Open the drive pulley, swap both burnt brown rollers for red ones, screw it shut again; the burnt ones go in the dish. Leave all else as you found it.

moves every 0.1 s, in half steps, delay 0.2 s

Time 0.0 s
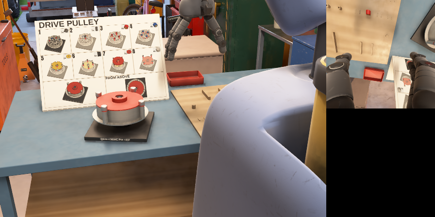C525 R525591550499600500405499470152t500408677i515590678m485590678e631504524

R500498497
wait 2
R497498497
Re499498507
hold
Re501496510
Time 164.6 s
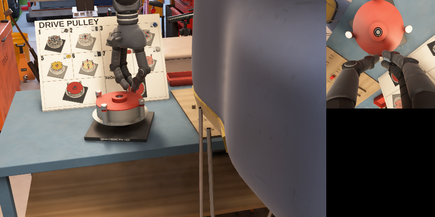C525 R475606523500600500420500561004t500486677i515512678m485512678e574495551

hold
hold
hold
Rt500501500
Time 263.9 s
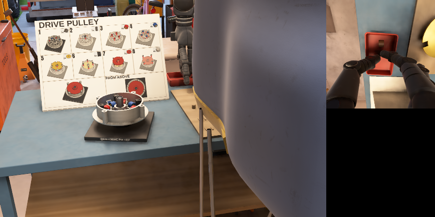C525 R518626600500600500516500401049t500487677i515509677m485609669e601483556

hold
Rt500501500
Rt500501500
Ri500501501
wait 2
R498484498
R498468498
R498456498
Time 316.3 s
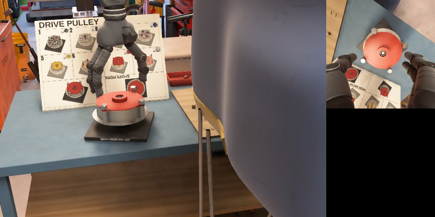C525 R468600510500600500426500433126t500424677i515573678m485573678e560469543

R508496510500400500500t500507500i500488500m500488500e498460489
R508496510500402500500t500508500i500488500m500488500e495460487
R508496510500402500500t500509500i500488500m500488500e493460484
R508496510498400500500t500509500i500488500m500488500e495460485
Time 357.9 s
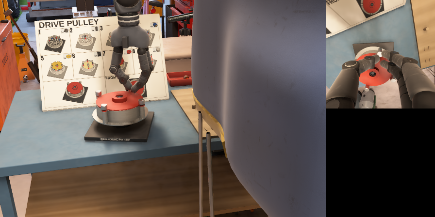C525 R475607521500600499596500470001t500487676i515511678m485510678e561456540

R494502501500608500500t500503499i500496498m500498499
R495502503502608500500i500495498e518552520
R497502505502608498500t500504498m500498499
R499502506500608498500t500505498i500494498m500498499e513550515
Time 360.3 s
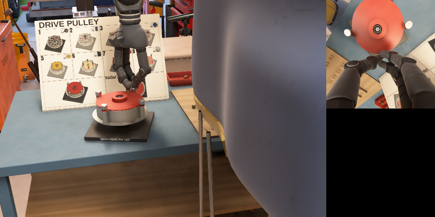C525 R476607525499600499422500563000t500493674i515508678m485504676e577495551

Rt500502499i500497498m500501500
Rt500495502i500503500m500507502
Rt500493502i500504500m500508502
Rt500492503i500505501
Rt500493502
Rt500495501i500501500
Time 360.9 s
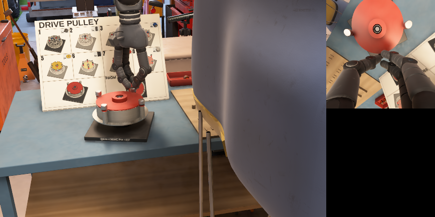C525 R476607525499600499422500563000t500490675i515510678m485509677e577494551

Rt500498500
R498490498t500501500
R498478498
R499472496500496500500t500502499e498460500
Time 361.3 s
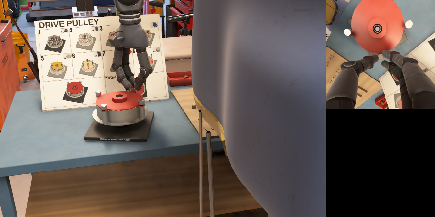C525 R476607525499600499422500563007t500483677i515513678m485513678e577494551

R499476496500490500500e493448496
R495480493500470500500t500501500e487456493
R493488486500442500500e487470493
R491488484500420500500e478468489
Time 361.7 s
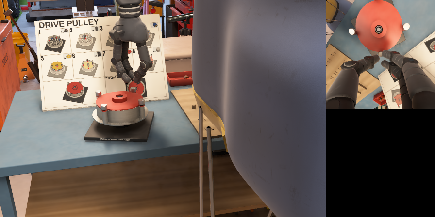C525 R476602525499600499419500558005t500486676i515513678m485513678e576487551

R488490479500406498500e474466489
R488494477500398498500e468468485
R488494479498396500500e474468487
R488494477498396500500e473464484
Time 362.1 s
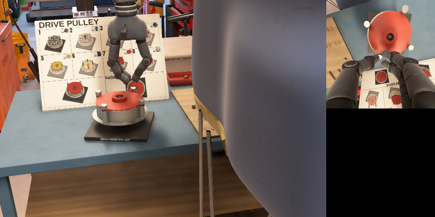C525 R474600521501600500400501501004t500486677i515513678m485513678e572479549

R488494479500396500500e469462482
R488496477500396500500e471462482
R488496477498396500500e475464483
R490498478498396500500e473464480
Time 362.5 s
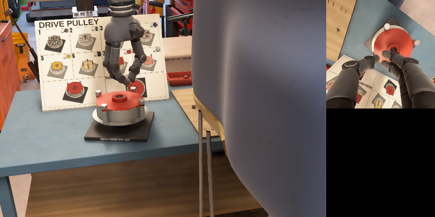C525 R472600517501600500428501431004t500486677i515513678m485513678e565471545

R490498478500400500500e478480485
R492496480500406500500e482486488
R492496480498408500500
R490496480498404500500
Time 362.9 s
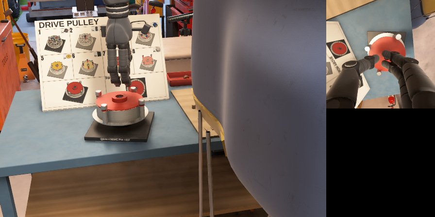C525 R470600513501600501494501400004t500486677i515513678m485513678e560463542

R492498478500400500500
R490498478500396500500e473460474
R492498478498396500500e473458472
R490496478498394500500e473458470
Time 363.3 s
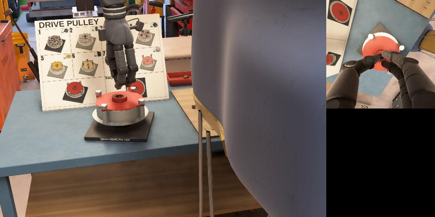C525 R468600509501600501561501421004t500486677i515513678m485513678e555458538

R492498478498392500500e473462470
R492498478498390500500e470462467
R490498478498390500500e470462465
R490498480500392500500e469464463
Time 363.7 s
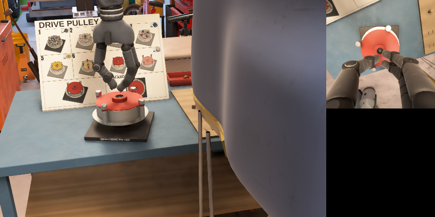C525 R466600504500600501599500488004t500486677i515513678m485513678e549448531

R490498478498392500500e469464461
R492498480498390500500
R492498480498390500500
R492498480498390500500
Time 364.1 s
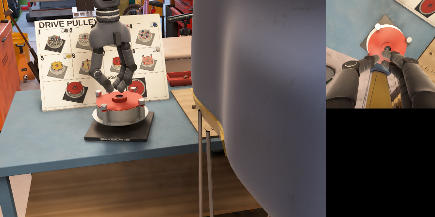C525 R465600501500600501583499555004t500486677i515513678m485513678e542439522

R492498480500390500500e464466448
R490500480500394500500e469480459
R489500482498404498500e493516505
R493502486498418498500e514544542
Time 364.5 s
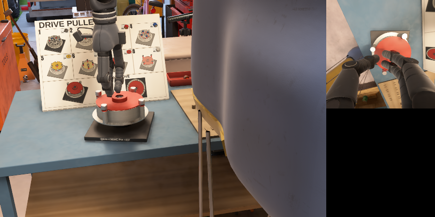C525 R463600496500600501507499600004t500486677i515513678m485513678e534431512

R498504491500442500500e518546544
R500504492500466500500e513534529
R499500494500484500500e507518516
hold
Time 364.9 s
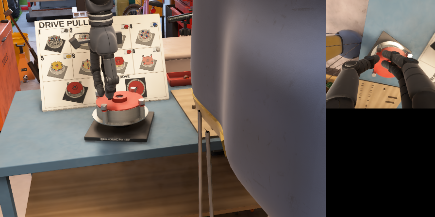C525 R461601494500600501458499591004t500486677i515513678m485513678e535436515

hold
hold
hold
R497508495500498500500e492516511
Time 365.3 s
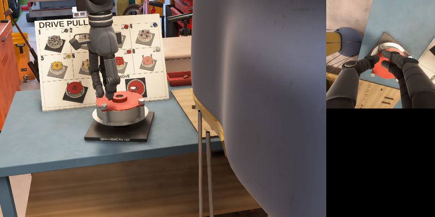C525 R461601493500600501452499588004t500486677i515513678m485513678e536438517

R494520491500494500500e491530516
R494526491500494500500e492542519
R497526493e498542518
R498512498e502526513
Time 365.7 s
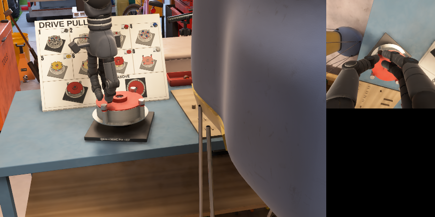C525 R460604493500600500450500586004t500486677i515513678m485513678e534441518

hold
hold
hold
R500500498m500496500
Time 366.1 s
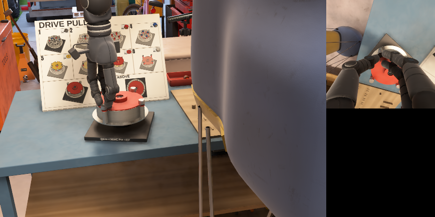C525 R460607492500600500449500586004t500486677i515513678m485513678e534446521

R500500498500506500500
R501500496500518500500m500495500
R501500496500534500500t500503499i500498500m500499500
R501500494500564500500t500506498i500496499m500498499
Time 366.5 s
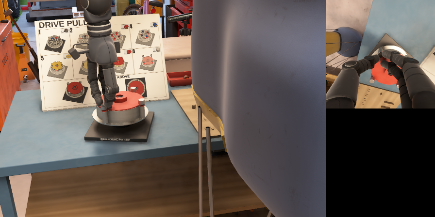C525 R460607492500600500452500588003t500486677i515513678m485510678e534446521

R502500490502590500500
R502500490502602500500
R500502490502604500500m500499499
R498500491502604500500i500496499
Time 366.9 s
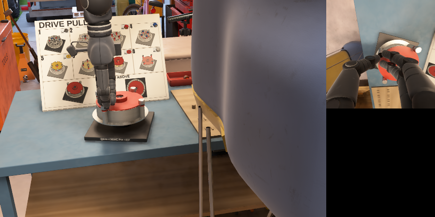C525 R460607491500600500501500600000t500488676i515512678m485508677e537452525

R498500491502606500500e514548523
R498502491500606500500t500503499e512548521
R495502493500604500500
R493502493502604500500
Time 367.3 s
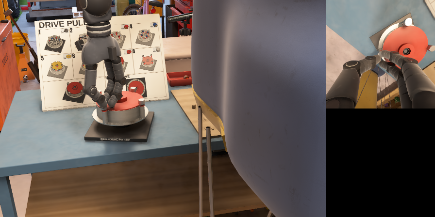C525 R460607490500600500563500578000t500490676i515511678m485507676e541462531

R493502494502606498500
R493502494500606500500
R493504496500604500500
R492504498502604500500e504548509
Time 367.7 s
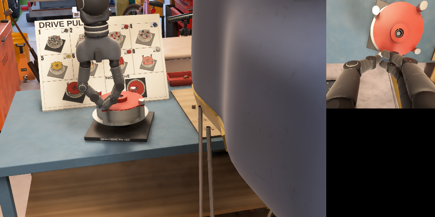C525 R458606489500600500600500503000t500491675i515511678m485507676e543471534

R492504498502606500500t500503499i500497499m500499500e505540507
R494504501500606500500
R493502503500604500500t500504498i500496498m500497499
R495502503500604500500
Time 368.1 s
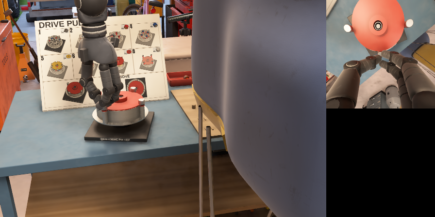C525 R457606490500600501581501441000t500491675i515510678m485507676e544480537

R497504504502604500500t500505498i500494498m500497499
R497502504502606500500
R499502504502606500500t500507498i500493498m500497499
R501502504500604500500e507536506
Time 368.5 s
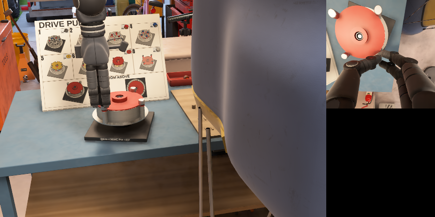C525 R456606491500600501508501400000t500491675i515510677m485505676e546490538

R504504503500602500500t500509496i500492497m500496498
R504504503500600500500m500495498e507530504
R504504501502596500500t500510495i500491496e504496503
R506504501502592500500e504492501
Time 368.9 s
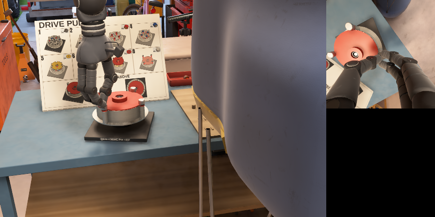C525 R456606493500600500438500422000t500492675i515510678m485505676e548497539

R506502499500590500500
R504504499500590500500e509518504
R507504497502590500500e500492502
R505504497502592500500e504494501
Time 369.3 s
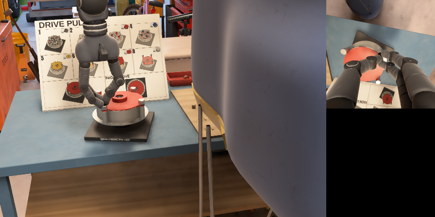C525 R457606494500600500403500478000t500492675i515510678m485504676e550497540

R505504495500596500500
R505504495500590500500
R503504495502556500500
hold
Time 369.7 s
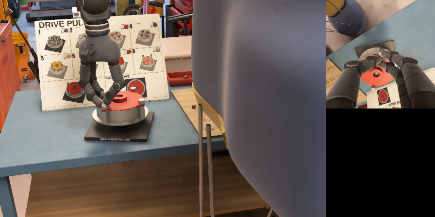C525 R459606494500600500410500544000t500492675i515511677m485504676e551498541

hold
R498502498
R498502498500498500500t500507497i500492497m500497499e496488499
R498500498500492500500t500502499i500496498m500502500e494468499
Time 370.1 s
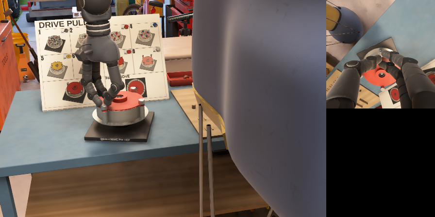C525 R459606493500600501418500558000t500492675i515511678m485504676e551500541

R498500498500474500500t500496501i500501500m500507502e494466499
R496500499500452500500t500494502i500502501m500508502
R494498499500428500500t500493502i500502501
R494498499498410500500t500493502i500502501
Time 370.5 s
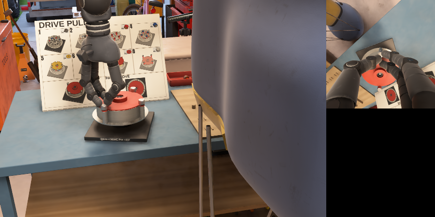C525 R459607493500600501414500551000t500492675i515511677m485507676e550495541

R493498496498402500500i500501500
R493498496500398500500t500497501
R493498494500398500500t500501500e484462489
R495496495500398500500e486456489
